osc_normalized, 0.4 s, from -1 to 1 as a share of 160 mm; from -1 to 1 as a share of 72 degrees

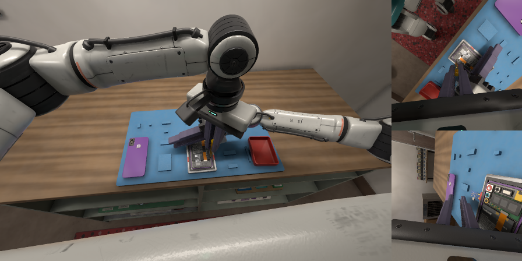R 415 27 56, 4 90 -43, -2 -43 -90, 20. L 340 -82 140, 0 0 -100, 69 73 0, 10. Base. Head -8 54. Camera 142 -10 497, 58 -8 -81, -13 -99 0

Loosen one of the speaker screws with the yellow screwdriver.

[0.000, 0.000, 0.000, 0.000, 0.000, 0.000, 0.69, 0.005, -0.002, -0.028, 0.001, -0.001, -0.367, 1.00, 0.000, 0.000, 0.000, 0.000, 0.000]
